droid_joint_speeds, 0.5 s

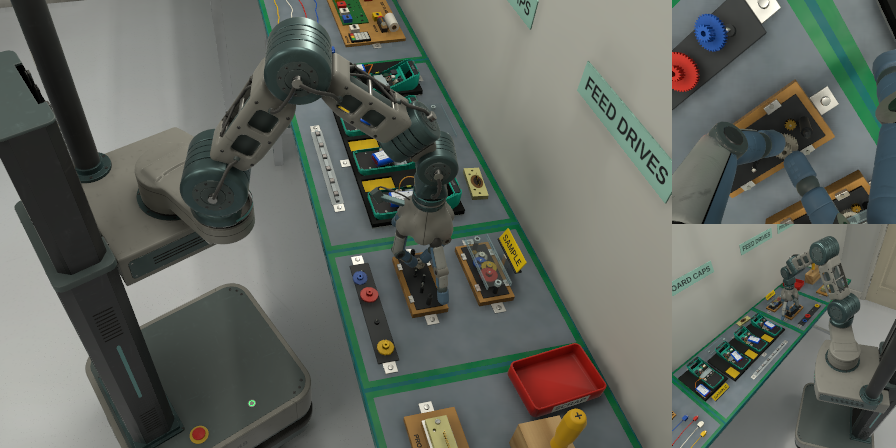R joints 80 -46 25 112 0 43 -21, 391 -372 47, 0 0 -100, 97 -23 0, 6, tips 0 -12 157, 103 0 153, 0 13 157, -103 0 153. Torso joints 563. Base. Camera -207 -929 1021, 39 55 -74, 82 -57 1

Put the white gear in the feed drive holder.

[0.00, 0.01, 0.05, 0.01, 0.00, -0.06, 0.00, 1.00, 0.000, 0.000, 0.000, 0.000, 0.000, 0.000, 0.000, 0.000, 0.000, 0.000, 0.000, 0.000, 0.000, 0.000, 0.000, 0.000]
